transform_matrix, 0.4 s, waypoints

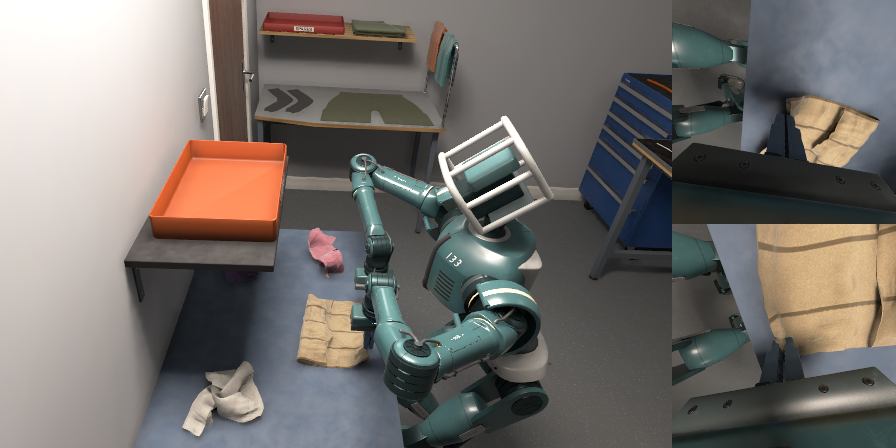R 281 -92 14, 2 7 -100, 100 -1 2, 5. L 308 111 74, 4 -7 -100, 100 0 4, 2. Base. Camera 463 979 1028, -5 -83 -56, -100 2 6
right matrix: 0.008 1.000 0.021 0.281 0.997 -0.009 0.074 -0.092 0.074 0.020 -0.997 0.014; gripper: 0.005
left matrix: -0.001 0.999 0.037 0.308 0.998 0.004 -0.070 0.111 -0.070 0.036 -0.997 0.074; gripper: 0.002
base: 0.000 0.000 0.000

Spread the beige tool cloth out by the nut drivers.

right matrix: 0.007 1.000 0.021 0.282 0.997 -0.009 0.074 -0.094 0.074 0.021 -0.997 0.015; gripper: 0.000
left matrix: -0.001 0.999 0.036 0.309 0.998 0.003 -0.070 0.111 -0.070 0.036 -0.997 0.074; gripper: 0.000
